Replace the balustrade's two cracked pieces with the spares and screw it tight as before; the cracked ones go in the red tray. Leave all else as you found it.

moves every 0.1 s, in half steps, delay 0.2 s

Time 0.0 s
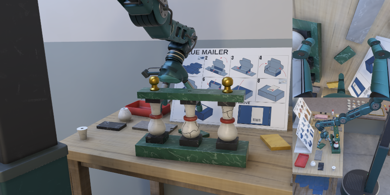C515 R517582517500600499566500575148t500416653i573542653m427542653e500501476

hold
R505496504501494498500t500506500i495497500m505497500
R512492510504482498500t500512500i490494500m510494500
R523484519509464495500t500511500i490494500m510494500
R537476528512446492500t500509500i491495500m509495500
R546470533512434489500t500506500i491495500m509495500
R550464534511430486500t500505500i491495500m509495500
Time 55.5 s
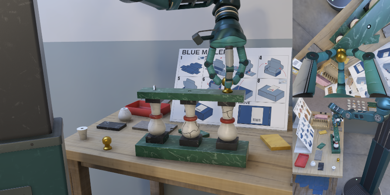C515 R550550468500600500511500599030t500476652i520511651m480512652e491485461

R498500499500414497500t500506498i490494496m508495497
R498500499501394498500t500507498m509495496
R498500499500384500500t500507497i489493495m510494495
R500500500498382499500t500508496i488493494m511494494
R500500500501382498500t500509496i487492493m512493494
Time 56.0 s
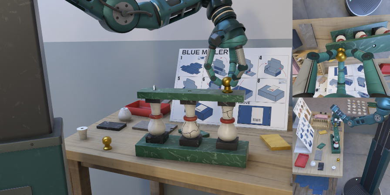C515 R550550468500600501452499588025t500478651i518510651m482510651e480504458

R500498497502382497500t500510496i486492493m513493494
R501498498502416497500i485491492m514492493
R503498500501464498500t500511495i484491491m515492492
Rt500512495i483490491m516491491
Rt500513494i482490490m517490490
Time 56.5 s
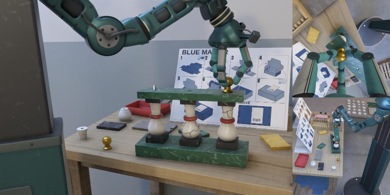C515 R550551468500600500400500495024t500479651i518510651m483510651e472515450

Rt500512494m516491491
Rt500505498i492495497m508496497
R501496498t500499500i500500501m500500501
Rt500499500i501501500m499501500
R501498498500504500500t500498500m499501500
R501498498500536500500i501501499
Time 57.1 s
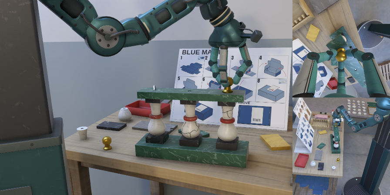C515 R550550468500600500400500492027t500478651i519511652m482511652e473515449

R500500500502582501500m500500499
R499500502502608501500
R499500502499616502500t500498501i502501501m499501500
R502500501499618502500t500500501i499499500m502499500
R502500501499618502500t500505499i493496498m508496498
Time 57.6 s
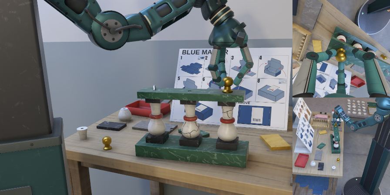C515 R550550468500600501414499551030t500476651i520512651m480512651e474512453

R500498500499604502500t500499501i501501501m498501501
R500498500497588500500
R500498500499576502500i504502502
R498498499500558500500t500504498i495497498m505497498
R498500499500528500500t500510496i488493495m512493495
